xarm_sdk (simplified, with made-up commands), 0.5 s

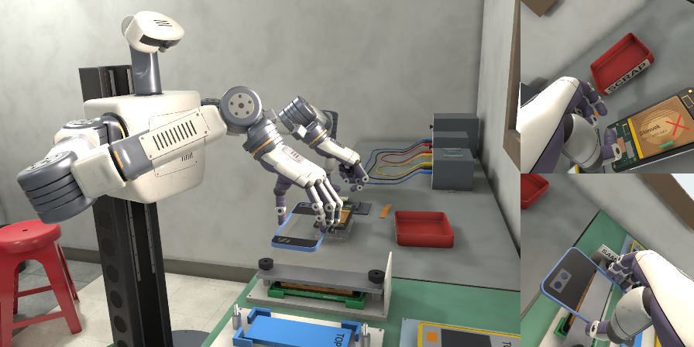R 630 -186 951, 0 0 -100, 96 26 0, 71, tips 16 5 125, 21 91 125, 4 91 126, -12 86 122, -27 87 109. L 561 131 901, 5 1 -100, -93 -35 -5, 11, tips 18 -29 107, 18 -65 108, 6 -43 74, -10 -40 66, -21 -39 59. Base. Camera 1006 -835 1235, -57 79 -25, 82 57 -5
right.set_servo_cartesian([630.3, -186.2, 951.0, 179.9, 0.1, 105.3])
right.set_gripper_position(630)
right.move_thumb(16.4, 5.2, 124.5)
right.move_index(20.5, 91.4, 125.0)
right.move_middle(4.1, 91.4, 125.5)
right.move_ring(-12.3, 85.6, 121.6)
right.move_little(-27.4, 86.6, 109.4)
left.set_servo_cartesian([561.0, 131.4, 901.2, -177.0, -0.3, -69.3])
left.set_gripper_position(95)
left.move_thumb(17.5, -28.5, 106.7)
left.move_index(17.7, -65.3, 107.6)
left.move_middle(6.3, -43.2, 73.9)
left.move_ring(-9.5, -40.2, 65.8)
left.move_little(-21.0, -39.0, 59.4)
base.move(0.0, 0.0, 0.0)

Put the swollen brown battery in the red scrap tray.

right.set_servo_cartesian([630.3, -186.2, 951.2, 179.8, 0.1, 105.3])
right.set_gripper_position(502)
right.move_thumb(18.4, 58.2, 109.5)
right.move_index(20.1, 58.3, 121.1)
right.move_middle(4.0, 74.2, 123.2)
right.move_ring(-12.6, 79.9, 121.3)
right.move_little(-27.5, 86.7, 109.4)
left.set_servo_cartesian([534.6, 68.4, 882.5, -175.1, -0.1, -68.3])
left.move_index(17.6, -65.5, 107.5)
left.move_middle(6.3, -43.3, 74.0)
left.move_ring(-9.6, -40.2, 65.8)
left.move_little(-20.8, -38.9, 59.4)
